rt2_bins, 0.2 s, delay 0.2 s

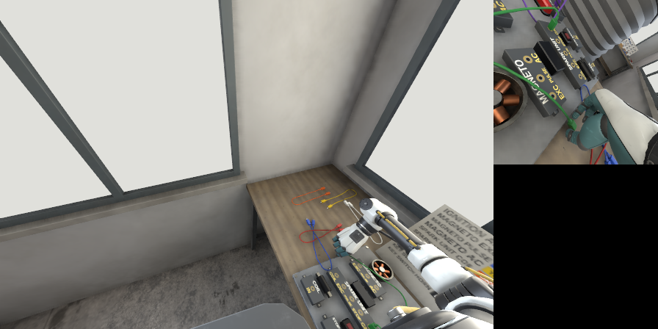R 280 -492 20, 17 7 -98, -35 94 0, 11, tips 15 29 125, 16 65 126, 6 43 74, -9 40 66, -21 39 59. Base. Camera 84 -41 739, 75 -19 -63, -25 -97 -1

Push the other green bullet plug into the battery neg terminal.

0 127 129 129 128 128 128 226 128 128 128 128 128 128 128 128 128 128 128 128 128 128 128 128 128 128
